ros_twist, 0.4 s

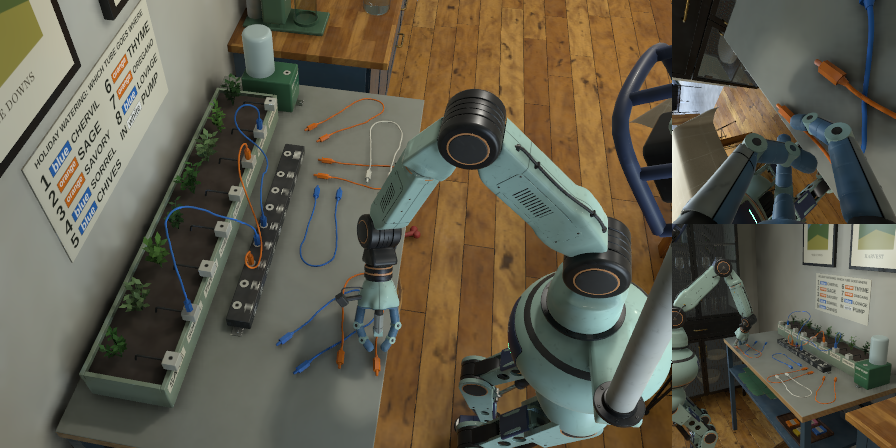R 361 119 865, -11 65 -75, 12 -74 -66, 25, tips 0 26 109, 15 9 147, -15 9 147. Base. Camera 342 780 2072, 11 -63 -77, -98 -17 1

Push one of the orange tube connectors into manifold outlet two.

twist: {linear: {x: -0.001, y: 0.023, z: -0.009}, angular: {x: 0.01, y: 0.00, z: -0.01}}
gripper: {position: 0.024}
thumb: {thumb_x: 0.000, thumb_y: 0.000, thumb_z: 0.000}
index: {index_x: 0.000, index_y: 0.000, index_z: 0.000}
middle: {middle_x: 0.000, middle_y: 0.000, middle_z: 0.000}
cmd_vel: {linear: {x: 0.000, y: 0.000}, angular: {z: 0.000}}
